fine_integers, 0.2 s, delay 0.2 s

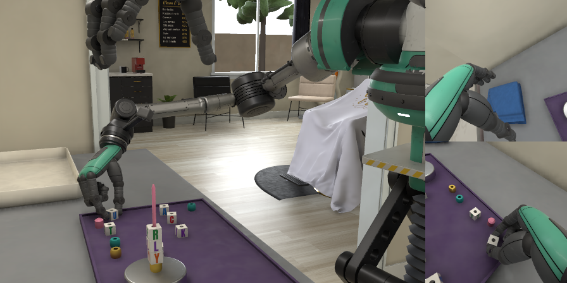R 476 -412 24, -11 37 -92, 96 27 -1, 6, tips 15 32 125, 15 63 126, 6 44 74, -10 41 66, -22 39 60. L 554 -13 335, 0 0 -100, -100 0 0, 96, tips 15 12 123, 21 -106 124, 4 -106 125, -13 -107 122, -28 -104 102. Camera 742 387 337, -52 -83 -20, -84 53 0
47558,-41208,2433,-16969,-22285,-3298,569,1479,3249,12507,1549,6283,12592,611,4351,7426,-1015,4068,6550,-2165,3868,5970,55360,-1265,33524,-22212,22208,73,9600,1511,1199,12309,2106,-10569,12422,400,-10623,12529,-1251,-10687,12155,-2813,-10443,10218

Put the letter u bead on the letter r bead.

47706,-39744,6027,-17276,-22078,-3353,0,1583,4456,12098,1699,5103,12198,611,4353,7128,-1014,4068,6301,-2065,3968,5770,55371,-1264,33522,-22213,22207,75,9600,1511,1199,12309,2106,-10569,12422,399,-10623,12529,-1251,-10687,12155,-2813,-10443,10218
